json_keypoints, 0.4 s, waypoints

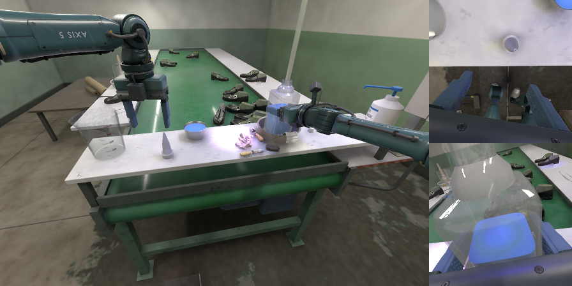R 770 -188 106, 90 37 -21, 38 -93 0, 82. L 542 214 147, 1 0 -100, 4 -100 0, 80. Camera 118 7 374, 83 7 -56, 8 -100 0
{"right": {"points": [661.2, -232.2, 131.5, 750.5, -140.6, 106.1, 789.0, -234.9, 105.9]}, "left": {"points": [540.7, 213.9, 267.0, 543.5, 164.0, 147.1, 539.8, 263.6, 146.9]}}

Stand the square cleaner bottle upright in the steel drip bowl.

{"right": {"points": [661.1, -231.0, 131.9, 747.1, -131.6, 105.6, 792.2, -242.0, 106.4]}, "left": {"points": [540.4, 214.0, 267.2, 543.2, 164.1, 147.3, 539.6, 263.7, 147.2]}}
